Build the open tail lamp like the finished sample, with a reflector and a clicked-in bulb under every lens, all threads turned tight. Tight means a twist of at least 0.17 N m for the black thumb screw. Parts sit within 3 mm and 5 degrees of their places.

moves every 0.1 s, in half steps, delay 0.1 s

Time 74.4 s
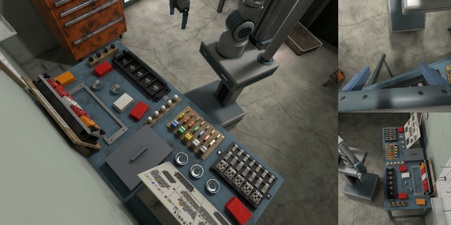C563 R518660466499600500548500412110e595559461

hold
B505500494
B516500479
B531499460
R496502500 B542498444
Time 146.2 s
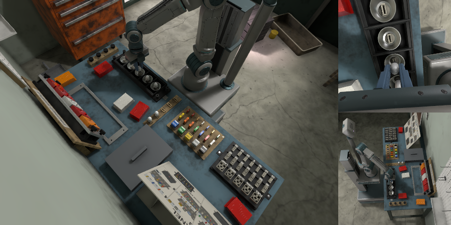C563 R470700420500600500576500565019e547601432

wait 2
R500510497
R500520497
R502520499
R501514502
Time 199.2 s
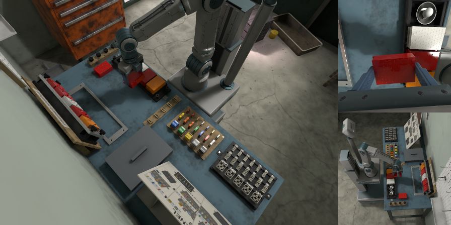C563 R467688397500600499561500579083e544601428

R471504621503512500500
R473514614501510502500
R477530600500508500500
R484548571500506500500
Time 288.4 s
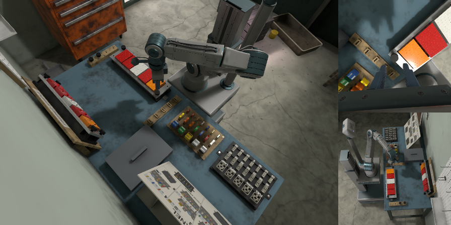C563 R496683382500600500484500599036e583629371

R498492501498492501500
R496486501497486503500
R494480502497480503500
R491476505497474503500e498484520
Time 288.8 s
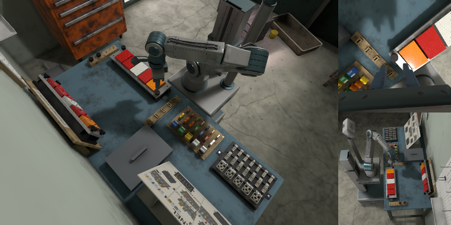C563 R496681383499600499478501597036e583628372

R490470506497466505500e499480524
R486466509495460507500e497476531
R485460510494456508500e495470541
R480458514494450508500e492468546
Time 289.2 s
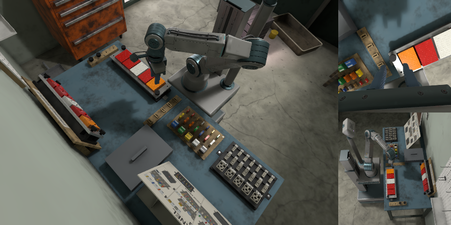C563 R493675384496600495454502589036e583623377

R479456518495446510500e489464549
R474454522495442510500e486464554
R471452525496438511500e481464558
R468454530495436512500e476464562
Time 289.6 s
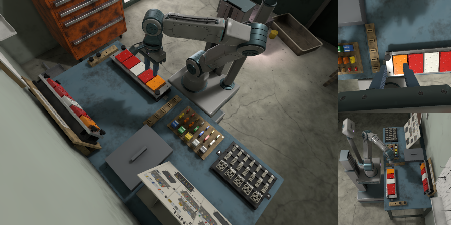C563 R490666387493599490427502569036e581616387

R462454535496432514500e473464564
R458458541497430515500e467464567
R452462543499428517500e462468566
R448468547500428516500
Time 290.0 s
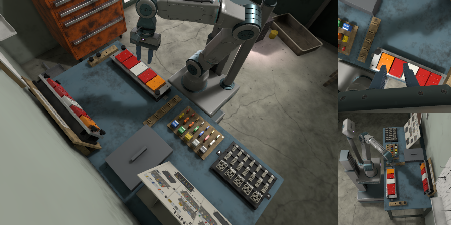C563 R482657394490598483404494527036e576609401

R443474551501428517500
R440482553503426519500
R436488554504426517500
R432496555507426518500
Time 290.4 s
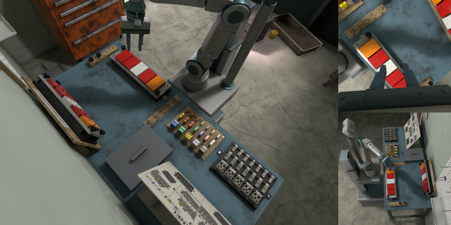C563 R469651405487597478406481470036e566604414

R429506555507428518500
R432514555509428516500
R429522555510428515500
R427528554512428514500
